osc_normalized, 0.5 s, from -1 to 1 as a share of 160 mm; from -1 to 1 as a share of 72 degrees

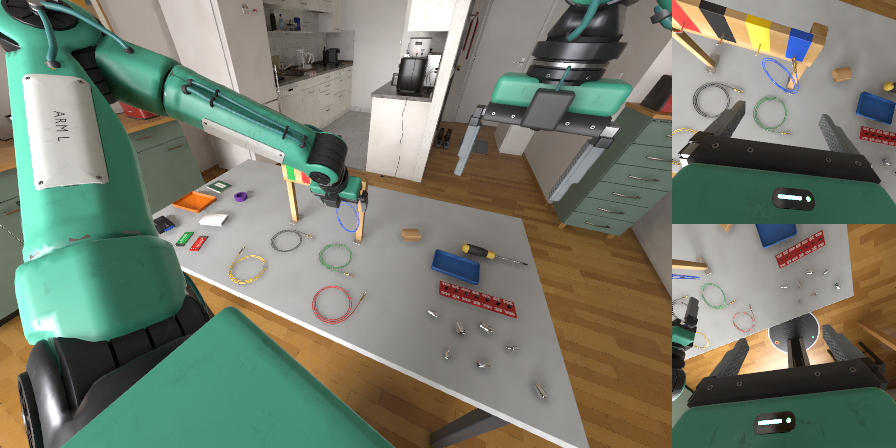R 500 21 437, 0 0 -100, 0 -100 0, 110. L 541 328 242, 52 15 -84, 28 -96 0, 110. Camera 123 51 595, 62 44 -65, 58 -81 0

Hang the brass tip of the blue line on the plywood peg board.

[0.002, 0.001, -0.001, 0.000, 0.000, 0.000, -1.00, -0.182, -0.040, 0.101, 0.000, 0.000, 0.000, -1.00]
